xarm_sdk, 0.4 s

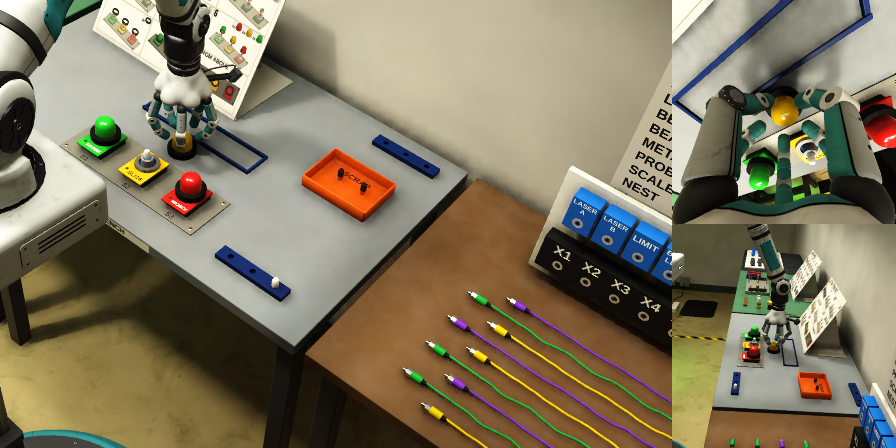R 573 178 54, -1 0 -100, -99 -11 1, 49, tips 0 -33 146, 32 -10 146, 19 26 147, -19 26 147, -31 -10 147. Base. Camera -356 -773 1214, 59 36 -72, 63 -77 13
arm.set_servo_cartesian([573.3, 177.9, 53.9, 179.5, -0.1, -83.7])
arm.set_gripper_position(262)
arm.move_thumb(0.0, -32.5, 146.4)
arm.move_index(31.6, -10.2, 146.4)
arm.move_middle(18.9, 26.1, 146.9)
arm.move_ring(-19.0, 26.2, 146.6)
arm.move_little(-30.8, -10.0, 146.6)
base.move(0.0, 0.0, 0.0)

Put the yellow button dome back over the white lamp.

arm.set_servo_cartesian([572.8, 177.5, 34.7, 179.6, -0.1, -83.7])
arm.set_gripper_position(175)
arm.move_thumb(0.0, -24.5, 146.4)
arm.move_index(25.3, -8.5, 146.4)
arm.move_middle(13.1, 18.0, 147.0)
arm.move_ring(-14.3, 19.9, 146.7)
arm.move_little(-22.8, -7.4, 146.7)
